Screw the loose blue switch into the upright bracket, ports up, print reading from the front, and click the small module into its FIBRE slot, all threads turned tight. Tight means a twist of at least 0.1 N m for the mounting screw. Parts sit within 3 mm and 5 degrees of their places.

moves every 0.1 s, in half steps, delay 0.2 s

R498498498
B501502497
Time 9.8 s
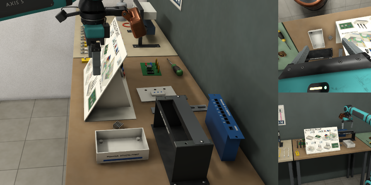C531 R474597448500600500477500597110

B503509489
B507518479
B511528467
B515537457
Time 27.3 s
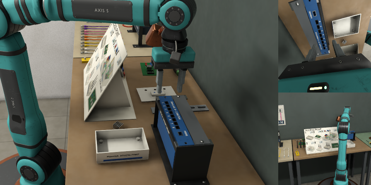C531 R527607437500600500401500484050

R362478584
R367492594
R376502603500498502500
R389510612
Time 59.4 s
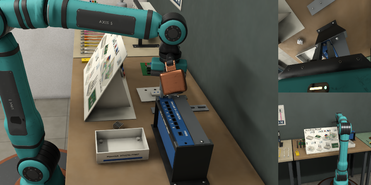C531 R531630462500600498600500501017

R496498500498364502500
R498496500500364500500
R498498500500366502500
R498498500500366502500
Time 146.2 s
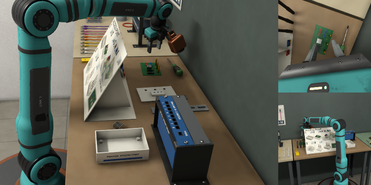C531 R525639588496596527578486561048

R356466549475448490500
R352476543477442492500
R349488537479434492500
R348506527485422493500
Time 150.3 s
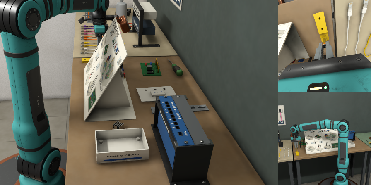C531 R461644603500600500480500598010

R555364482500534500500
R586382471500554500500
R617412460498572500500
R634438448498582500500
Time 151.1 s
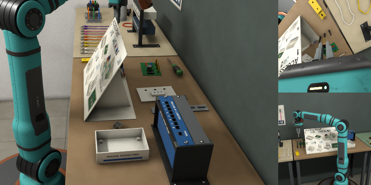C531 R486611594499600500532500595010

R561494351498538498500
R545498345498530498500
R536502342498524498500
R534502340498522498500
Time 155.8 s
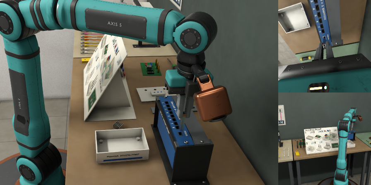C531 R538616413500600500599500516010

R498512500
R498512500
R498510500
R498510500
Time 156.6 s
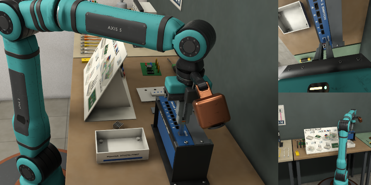C531 R538620413500600500599500516010

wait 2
R498506500
R498516500
R498526500
R498530502
R498530502
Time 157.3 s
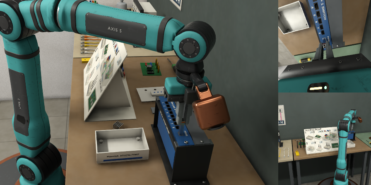C531 R538621413500600500599500516010

R498530502
R498526500
R498526500
R498522500
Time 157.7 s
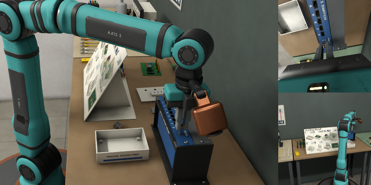C531 R538626413500600500599500516010

R498520502500502500500
hold
hold
hold
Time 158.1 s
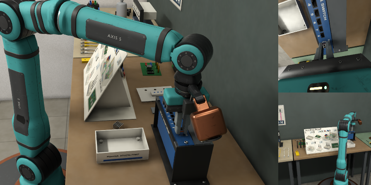C531 R538629413500600500599500515010

R498504500
R498500500
R498498500
R498494502
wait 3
R498494500500500500520
hold
R498496500
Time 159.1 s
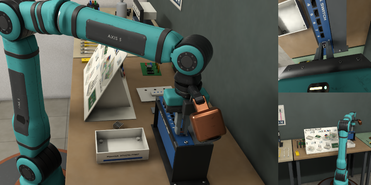C531 R538629413500600500599500515010

hold
R498498502
R498484502
R498464502
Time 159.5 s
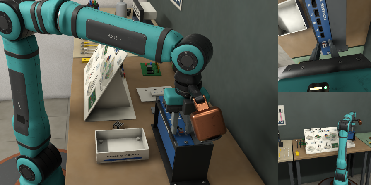C531 R538629413500600500599500515030

R498436500
R498414500500500500540
R498400500500500500540
R498398500500500500540
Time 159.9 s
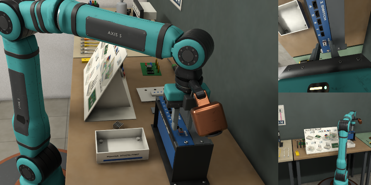C531 R538624413500600500599500515030

R498416500500500500540
R498438500500500500540
R498466500
hold
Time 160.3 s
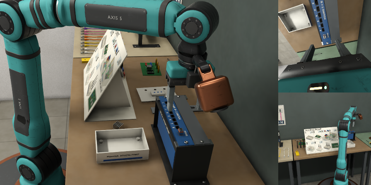C531 R538608413500600500599500515071

hold
hold
hold
hold
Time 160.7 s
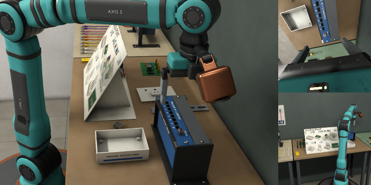C531 R538604413500600500599500515110

hold
hold
hold
hold
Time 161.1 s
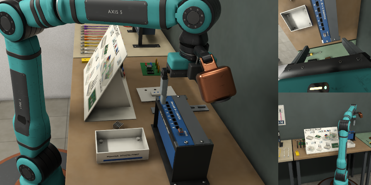C531 R538604413500600500599500515110

hold
hold
hold
hold
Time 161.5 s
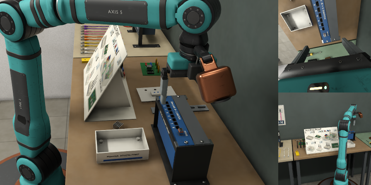C531 R538604413500600500599500515110

done
